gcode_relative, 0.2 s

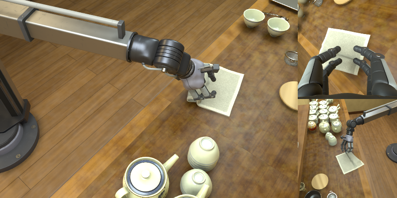R 429 1109 74, -18 60 -78, 94 -13 -33, 31, tips 18 -24 147, 18 23 147, -18 23 146, -18 -23 146. Camera 1017 854 791, -61 6 -79, 9 100 1

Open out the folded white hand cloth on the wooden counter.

G91 G1 X-2.8 Y-1.7 Z-0.1 A0.7 B-3.4 C6.3 S31.9
